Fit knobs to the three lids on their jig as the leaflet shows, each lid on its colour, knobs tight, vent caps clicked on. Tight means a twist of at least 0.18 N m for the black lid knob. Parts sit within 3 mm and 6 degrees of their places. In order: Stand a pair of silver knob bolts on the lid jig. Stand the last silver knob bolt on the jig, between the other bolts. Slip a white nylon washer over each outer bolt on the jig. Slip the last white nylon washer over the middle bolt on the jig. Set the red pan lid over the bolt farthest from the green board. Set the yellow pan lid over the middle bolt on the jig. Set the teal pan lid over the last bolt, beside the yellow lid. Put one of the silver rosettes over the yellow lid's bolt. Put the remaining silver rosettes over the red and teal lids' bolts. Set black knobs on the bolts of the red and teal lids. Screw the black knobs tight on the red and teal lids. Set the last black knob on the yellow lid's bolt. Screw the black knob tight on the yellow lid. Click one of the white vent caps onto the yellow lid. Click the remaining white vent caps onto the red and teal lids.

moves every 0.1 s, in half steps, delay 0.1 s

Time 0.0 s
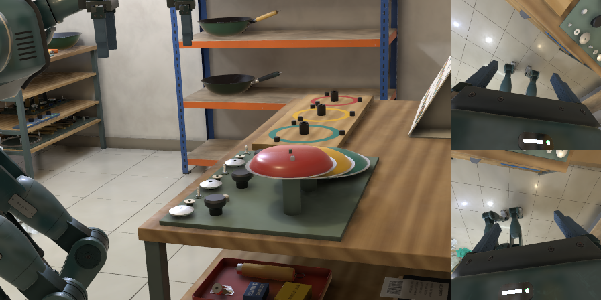C516 R435543582499600501503501400110e372489541 L470552672500600500503500400110e427512730

hold
B503501498
B511503492
B522506484
B534510476
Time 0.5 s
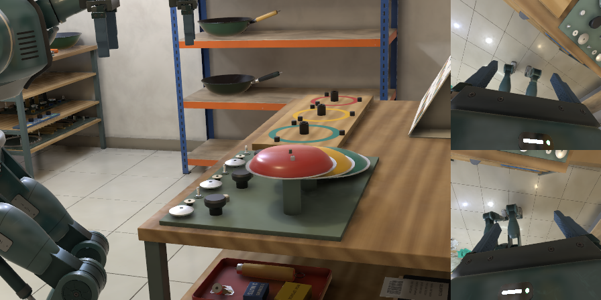C516 R437543581500600501500501400110e374489542 L475551670500600500501500400110e433512730

B544512468
B552514462
B558515458
B561517456
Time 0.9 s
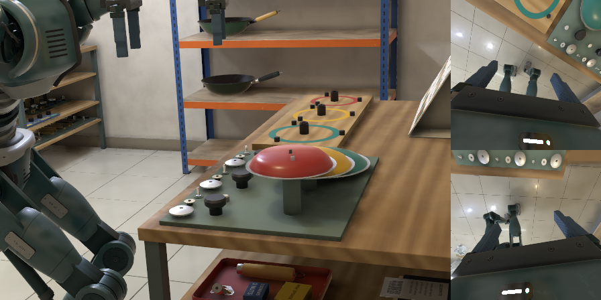C516 R450543578500600501489501401110e382489545 L497552662500600500490500401110e462512726

B563517454
B564517453
B562516455
B558515459
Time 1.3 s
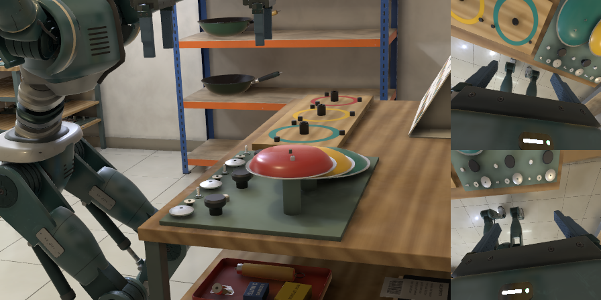C516 R465543571500600501476501403110e393489548 L523552648500600500476500403110e497512716

B551513463
B543511468
B533509475
B523507484
